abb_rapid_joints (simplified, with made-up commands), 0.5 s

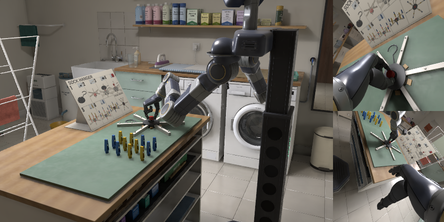R joints 106 43 -50 111 86 -116 -53, 270 -402 172, 0 0 -100, 71 71 0, 96, tips 15 -12 123, 21 106 124, 4 106 125, -13 107 122, -28 104 102. L joints -6 48 -55 76 3 -95 72, 535 -35 65, -1 0 -100, -96 -29 1, 13, tips 15 -28 124, 15 -66 125, 7 -45 63, -10 -43 56, -22 -42 51. Torso joints 613. Base. Camera -248 1390 603, 42 -86 -30, -90 -43 -1
T_ROB_R: MoveAbsJ [106.4,43.3,-49.8,111.2,86.1,-115.6,-52.7], v10, fine, tool0;
T_ROB_R: g_MoveTo 96.0;
T_ROB_R: Set_thumb [14.9,-12.0,123.1];
T_ROB_R: Set_index [21.1,105.7,124.2];
T_ROB_R: Set_middle [4.0,106.3,125.3];
T_ROB_R: Set_ring [-12.5,106.7,121.6];
T_ROB_R: Set_little [-28.1,104.4,102.2];
T_ROB_L: MoveAbsJ [-5.8,47.7,-55.2,76.3,3.0,-94.7,71.9], v10, fine, tool0;
T_ROB_L: g_MoveTo 12.5;
T_ROB_L: Set_thumb [15.1,-27.9,124.3];
T_ROB_L: Set_index [14.9,-66.2,125.4];
T_ROB_L: Set_middle [6.8,-44.7,62.9];
T_ROB_L: Set_ring [-10.0,-43.2,55.7];
T_ROB_L: Set_little [-22.1,-41.8,50.9];
Set_torso [613.3];
Set_base [0.0,0.0,0.0];

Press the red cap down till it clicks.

T_ROB_L: MoveAbsJ [-6.6,47.9,-54.6,80.5,2.8,-99.6,72.3], v60, fine, tool0;
T_ROB_L: g_MoveTo 19.4;
T_ROB_L: Set_thumb [15.1,-22.1,124.3];
T_ROB_L: Set_index [14.9,-70.2,125.4];
T_ROB_L: Set_middle [6.8,-42.4,71.9];
T_ROB_L: Set_ring [-9.9,-40.7,63.4];
T_ROB_L: Set_little [-20.9,-39.2,57.6];
Set_base [0.0,0.2,0.0];
